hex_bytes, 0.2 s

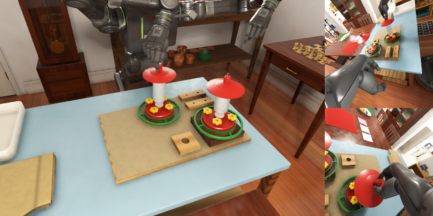R -9 368 735, -1 100 0, -38 -1 -92, 6, tips 16 33 124, 16 64 125, 7 45 63, -10 43 56, -22 42 51. L 393 353 977, -15 98 10, 55 0 83, 26, tips 15 -18 124, 15 -76 126, 6 -44 74, -10 -40 66, -21 -39 59. Base. Camera 1405, 1 61 79, 100 -1 0

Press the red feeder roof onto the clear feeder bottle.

7FE7FC801800800800FFF800800800800800800800800800800800800800800800800800800800800800B86800800800800800800800800800800800800800800800800800800
